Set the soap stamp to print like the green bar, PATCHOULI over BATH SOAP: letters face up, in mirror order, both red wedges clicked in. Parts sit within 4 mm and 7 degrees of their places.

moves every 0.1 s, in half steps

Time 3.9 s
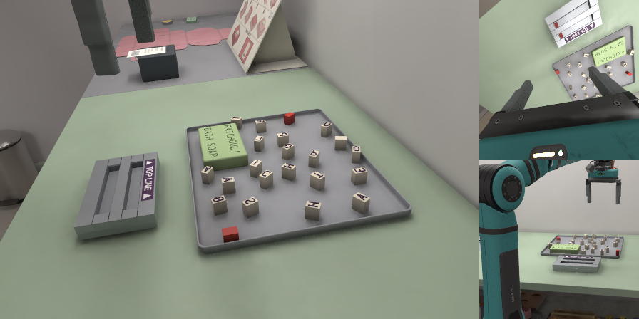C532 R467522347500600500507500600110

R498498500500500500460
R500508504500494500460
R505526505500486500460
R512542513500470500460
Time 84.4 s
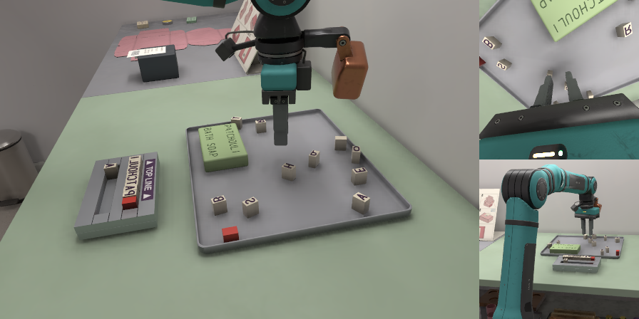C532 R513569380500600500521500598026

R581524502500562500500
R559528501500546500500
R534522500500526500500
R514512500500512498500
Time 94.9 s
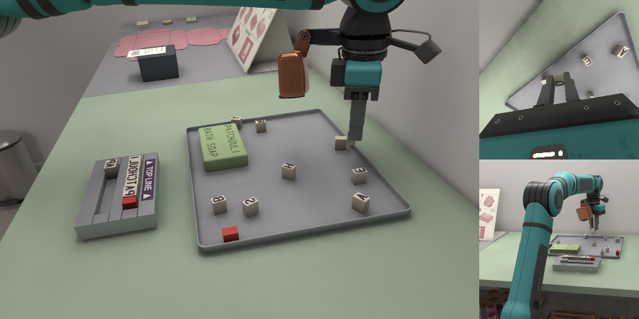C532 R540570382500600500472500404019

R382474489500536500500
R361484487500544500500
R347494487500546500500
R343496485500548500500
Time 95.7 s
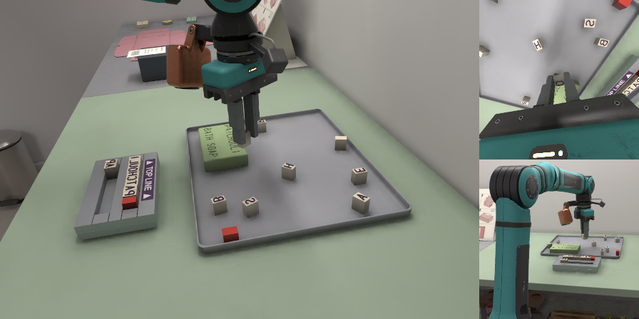C532 R493567378500600500428500431019

R343496485500548500500
R343496487500548500500
R343498487500550500500
R345500487500548502500
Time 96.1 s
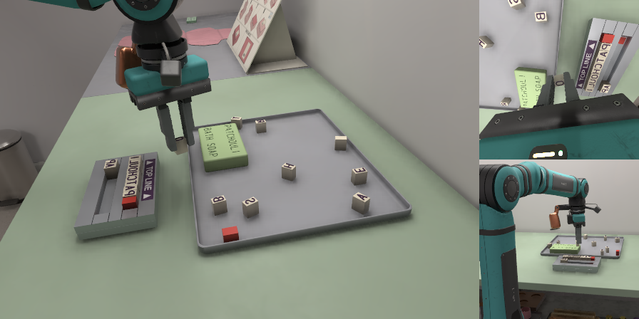C532 R466567375501600500411501454019

R357502486500544502500
R373506488500540502500
R398512491500532502500
R425516493500524500500
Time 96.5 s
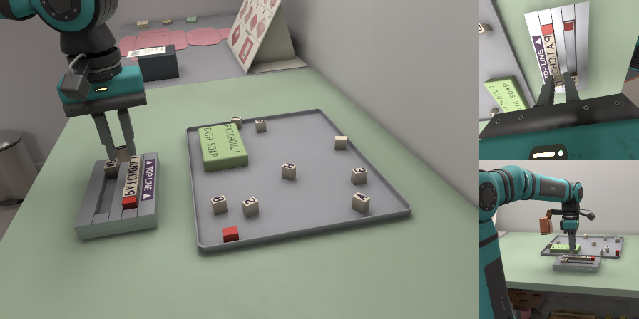C532 R444568373500600500403500477019

R455512498
R478506499500506500500
hold
R498498500
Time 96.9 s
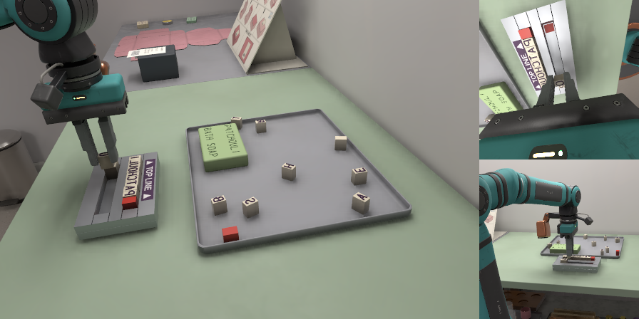C532 R439570373500600500402500483019

hold
hold
R498512500
R498524500
R498534500
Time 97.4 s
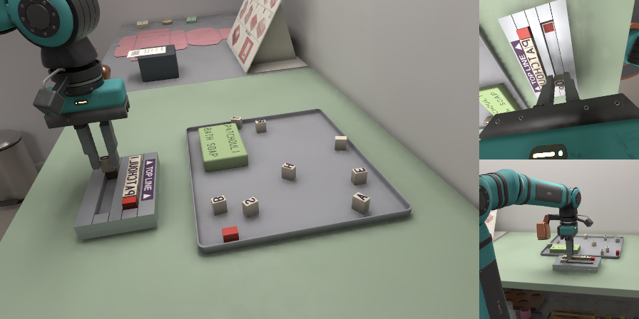C532 R439572373500600500402500483019

R498532502
R496526502
R497518504
R498510502
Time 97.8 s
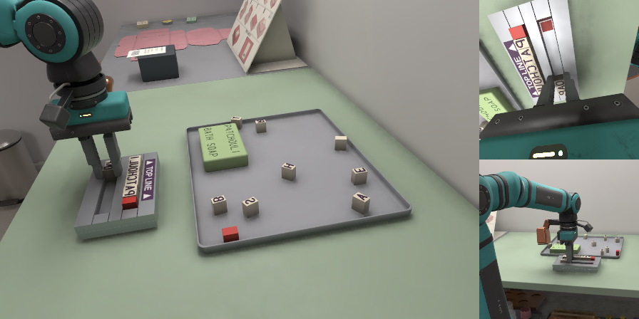C532 R439577373500600500402500483019

R498504502500500500510
R498500500500500500507
hold
hold
hold
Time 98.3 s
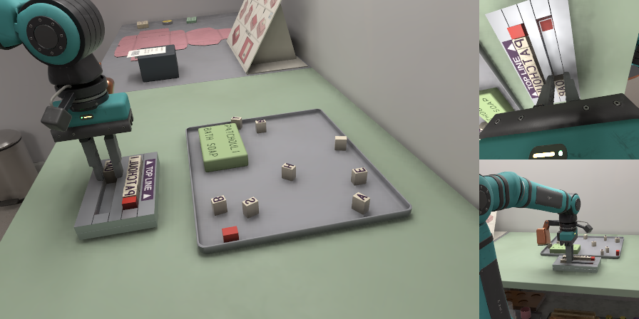C532 R439577373500600500402500483019

hold
R498496500
R498482500
R500466500
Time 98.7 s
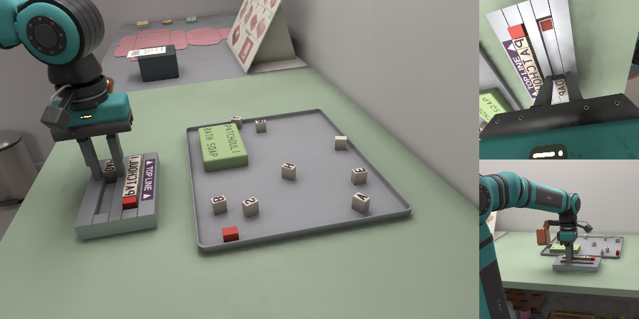C532 R439577373500600500402500483026

R510458497
R525460491500496500500
R550470480500492500500
R575478471500486500500
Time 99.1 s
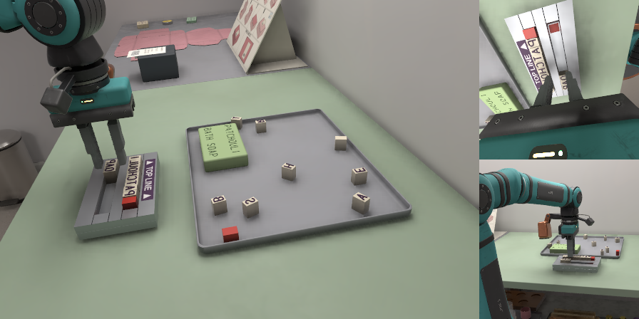C532 R442571372500600500402500481026

R600486459500480500500
R619492453500476500500
R631496447500476500500
R634498445500476500500
